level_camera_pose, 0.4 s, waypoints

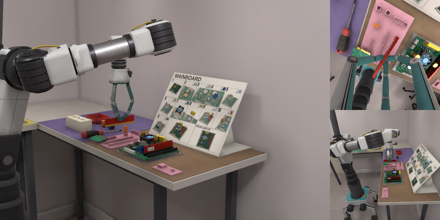R -181 402 1703, 0 100 0, 57 0 -82, 2, tips 0 -9 198, 4 5 197, -4 5 197. Base. Camera 510, 0 21 98, 100 0 0
R455600676500600500557500418002t500500500i500500500m500500500 B500500500

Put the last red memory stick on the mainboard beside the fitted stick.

R462597668500600500506500400022t500522491i479485489m521485489
